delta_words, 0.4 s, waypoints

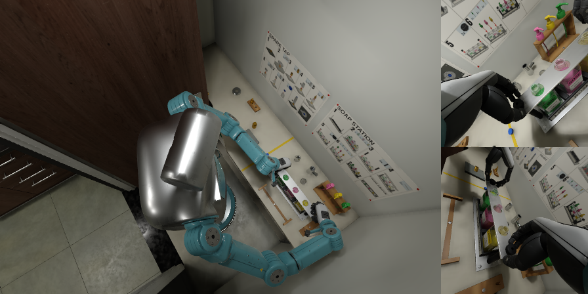R 431 1182 88, 0 100 3, 22 -3 98, 27, tips 16 26 124, 24 68 125, 7 68 126. L 289 1181 312, 4 100 1, -89 4 -46, 26, tips 15 -26 124, 24 -67 125, 6 -68 125. Base. Camera 2169, -2 94 34, 100 2 0

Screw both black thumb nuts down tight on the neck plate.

R up 2 away 2 ccw 10 close 1t500501500i500500500m500500500 L left 1 tipaway 1 ccw 11t500500500i500500500m500500500 B500500500
